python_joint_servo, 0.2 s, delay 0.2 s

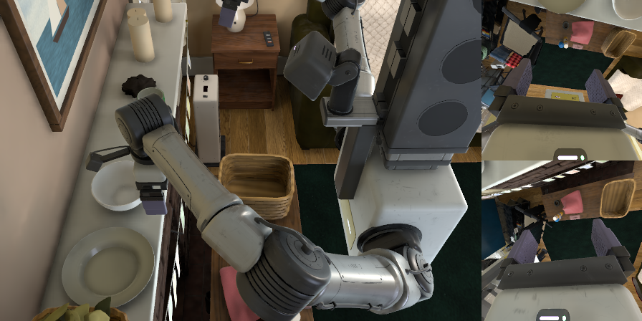R joints 15 110 9 93 127 -94 13, 382 -533 1680, 27 29 -92, -2 -95 -31, 94. L joints 136 22 -110 81 -49 97 -127, 507 106 1707, 0 0 -100, 0 -100 0, 94. Torso joints 714. Base. Camera 361 632 2383, -1 -66 -75, -100 1 0
right.servo_j([0.259, 1.911, 0.155, 1.619, 2.212, -1.638, 0.225])
right.gripper.move(0.094)
left.servo_j([2.372, 0.391, -1.927, 1.415, -0.852, 1.688, -2.210])
left.gripper.move(0.094)
torso.move(0.714)
base.move(0.000, 0.000, 0.000)

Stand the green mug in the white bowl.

right.servo_j([0.557, 1.733, -0.068, 1.649, 2.168, -1.635, 0.163])
left.servo_j([2.373, 0.390, -1.926, 1.413, -0.851, 1.689, -2.211])
